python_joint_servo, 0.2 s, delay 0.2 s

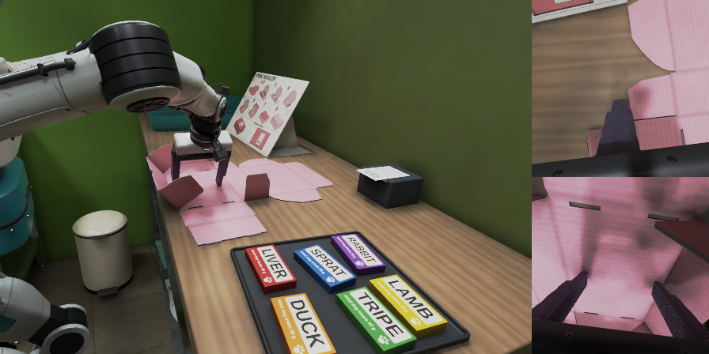R joints 113 31 -119 94 -54 48 144, 502 -35 19, 6 47 -88, -99 13 0, 104. L joints 107 22 -114 66 -79 70 34, 644 171 27, 27 0 -96, -11 -99 -3, 0. Torso joints 267. Base. Camera 224 -789 358, 51 78 -37, 85 -53 5
right.servo_j([1.971, 0.533, -2.086, 1.642, -0.934, 0.833, 2.516])
right.gripper.move(0.104)
left.servo_j([1.874, 0.392, -1.985, 1.154, -1.372, 1.219, 0.601])
left.gripper.move(0.000)
torso.move(0.267)
base.move(0.000, 0.000, 0.000)

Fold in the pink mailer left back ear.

right.servo_j([1.957, 0.520, -2.111, 1.646, -0.961, 0.819, 2.522])
left.servo_j([1.854, 0.366, -1.986, 1.139, -1.379, 1.210, 0.616])
torso.move(0.266)
